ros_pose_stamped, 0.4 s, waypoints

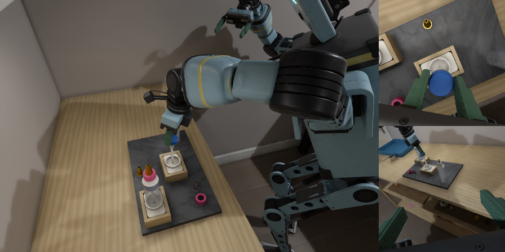R 473 -158 328, 19 88 -44, 97 -22 -1, 110. L 488 387 166, 23 2 -97, 7 -100 0, 36. Camera 211 879 662, 31 -71 -63, -92 -39 -1
right_pose: {position: {x: 0.4726, y: -0.1577, z: 0.3283}, orientation: {x: -0.665, y: -0.526, z: -0.411, w: 0.335}}
right_gripper: {position: 0.1100}
left_pose: {position: {x: 0.4879, y: 0.3874, z: 0.1665}, orientation: {x: -0.993, y: -0.032, z: -0.115, w: 0.006}}
left_gripper: {position: 0.0361}

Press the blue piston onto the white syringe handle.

right_pose: {position: {x: 0.4722, y: -0.1575, z: 0.3285}, orientation: {x: -0.665, y: -0.526, z: -0.411, w: 0.335}}
left_pose: {position: {x: 0.4910, y: 0.3878, z: 0.1538}, orientation: {x: -0.993, y: -0.032, z: -0.117, w: 0.005}}
left_gripper: {position: 0.0241}
